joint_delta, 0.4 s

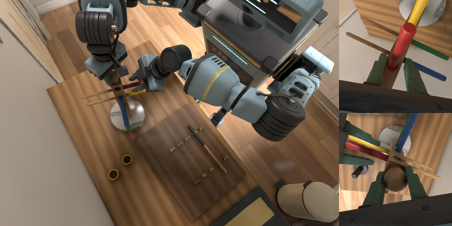R joints 138 23 -87 66 -74 109 -53, 564 -162 348, 1 2 -100, 98 17 2, 35. L joints 141 7 -98 94 -94 55 -105, 512 -133 285, 47 -45 -76, 41 87 -26, 32. Torso joints 435. Base. Camera 692 192 925, -29 -24 -93, -73 68 5

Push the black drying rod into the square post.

R499500500499501501499490 L579545484614486567688500 B500500500
